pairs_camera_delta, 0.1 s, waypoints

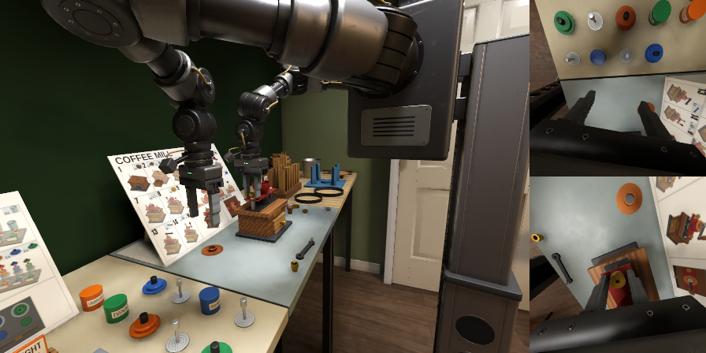R -42 57 821, 4 98 20, -82 -8 56, 33. L -143 93 571, 5 98 20, -74 -10 67, 76. Base. Camera 1227, -4 -98 -19

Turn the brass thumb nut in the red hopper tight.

R: position x=+0 y=+0 z=+0 rotation rx=-2.4 ry=-55.1 rz=-11.0 | L: position x=+0 y=+0 z=+0 | base forward=+0 left=+0 turn_left=-0.1
